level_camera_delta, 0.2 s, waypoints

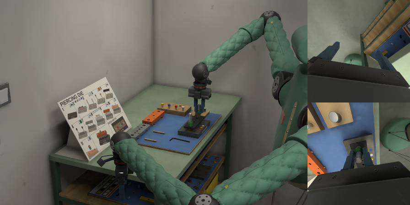R 235 861 2158, 0 100 0, 91 0 -42, 24. L -129 963 1552, 0 100 0, 0 0 100, 110. Base. Camera 960, 0 35 94, 100 0 0

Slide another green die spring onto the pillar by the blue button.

R499514500500500500476 L500500500500500500500 B500500500
